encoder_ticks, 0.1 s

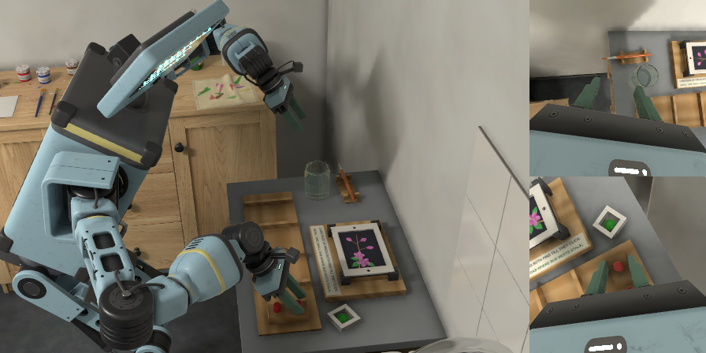R joints 112 72 -89 128 -130 71 71, 518 -341 52, 57 -8 -82, -15 -99 -1, 36. L joints 134 55 -88 124 -107 78 61, 536 214 184, 55 -10 -83, -17 -99 0, 60. Torso joints 341. Base. Camera 497 -1400 1160, -3 81 -58, 100 1 -4
3325,2872,1033,3501,570,2859,2858,36,3567,2677,1047,3454,830,2940,2739,60,341,0,0,2048

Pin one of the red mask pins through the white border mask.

3322,2872,1032,3500,566,2857,2860,36,3567,2677,1047,3454,830,2939,2739,60,341,0,0,2048
